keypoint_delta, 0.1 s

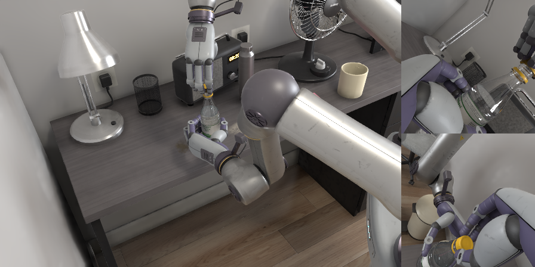R -17 529 821, 1 100 0, -17 1 -99, 20, tips 16 32 137, 24 68 137, 6 70 137, -13 64 134. L -20 647 820, 16 6 99, 99 0 -16, 45, tips 17 -16 137, 25 -77 138, 5 -78 138, -14 -77 134. Camera 745, -4 64 77, 100 7 0

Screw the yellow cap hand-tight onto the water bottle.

R501499501497500484502500514t501513496i500493498m500492497r500500500 L500500500485500502515500498t500480497i499511498m500506498r500503499
